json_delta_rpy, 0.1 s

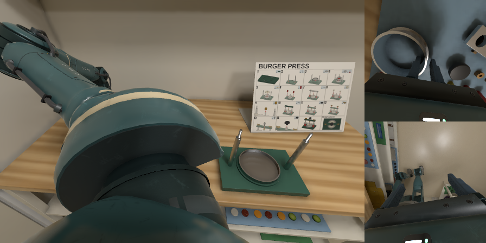R 307 -281 263, 0 0 -100, 0 -100 0, 110. L -85 720 37, 0 0 -100, 99 -11 0, 24. Base. Head 72 39. Camera 55 81 483, 23 74 -64, 95 -30 0

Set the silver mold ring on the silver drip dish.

{"left": {"position": {"x": -0.2, "y": 0.0, "z": 0.3}, "grip": 0.00}}
